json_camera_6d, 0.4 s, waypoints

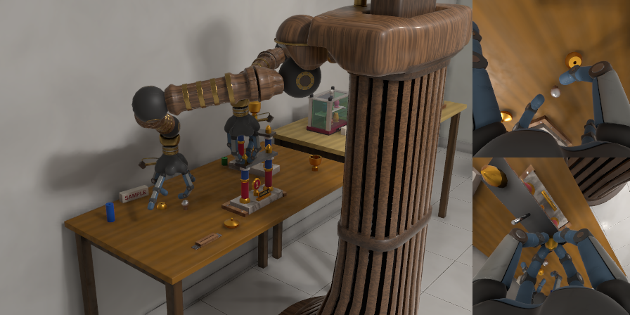R 32 1 2177, 8 90 42, -55 40 -74, 20, tips 0 -20 177, 20 -1 177, 2 19 177, -19 1 178. L -243 149 2201, 1 93 36, -89 -16 44, 49, tips 0 34 165, 146 0 158, 0 -34 164, -145 0 159. Base. Camera 1713, -1 -93 -36
{"right": {"position": [0.032, 0.001, 2.177], "rotation": [0.831, 0.172, -0.528, -0.549, 0.397, -0.735], "gripper": 0.020, "thumb": [0.000, -0.020, 0.177], "index": [0.020, -0.001, 0.177], "middle": [0.002, 0.019, 0.177], "ring": [-0.019, 0.001, 0.178]}, "left": {"position": [-0.243, 0.149, 2.201], "rotation": [-0.464, 0.320, -0.826, -0.886, -0.156, 0.437], "gripper": 0.049, "thumb": [0.000, 0.034, 0.165], "index": [0.146, 0.000, 0.158], "middle": [0.000, -0.034, 0.164], "ring": [-0.145, 0.000, 0.159]}, "base": [0.000, 0.000, 0.000]}

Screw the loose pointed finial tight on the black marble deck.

{"right": {"position": [0.032, 0.002, 2.178], "rotation": [0.851, 0.167, -0.498, -0.520, 0.400, -0.755], "gripper": 0.005, "thumb": [0.000, -0.014, 0.174], "index": [0.011, 0.001, 0.173], "middle": [0.000, 0.011, 0.173], "ring": [-0.010, -0.001, 0.173]}, "left": {"position": [-0.253, 0.145, 2.208], "rotation": [-0.374, 0.336, -0.864, -0.927, -0.122, 0.354], "gripper": 0.049, "thumb": [0.000, 0.034, 0.164], "index": [0.146, 0.000, 0.157], "middle": [0.000, -0.035, 0.164], "ring": [-0.147, 0.000, 0.157]}, "base": [0.000, 0.000, 0.000]}
